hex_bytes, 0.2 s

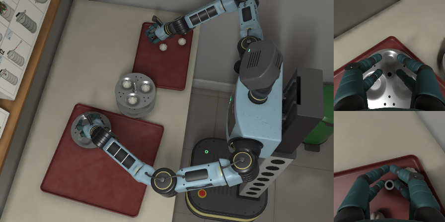R -40 1611 1200, -65 71 28, 39 0 92, 0, tips 19 -6 131, 19 7 132, -19 16 131, -19 -17 131. L -296 1572 706, -42 67 61, 82 0 57, 29, tips 19 22 131, 19 -23 131, -19 -23 131, -19 23 131. Base. Camera 2390, 2 90 44, 100 -3 0

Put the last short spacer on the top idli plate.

92078F6E58398007C9FFF80080D7F3800800800800800800800800800800800800800800800BDF800800800800800800800800800800800800800800800
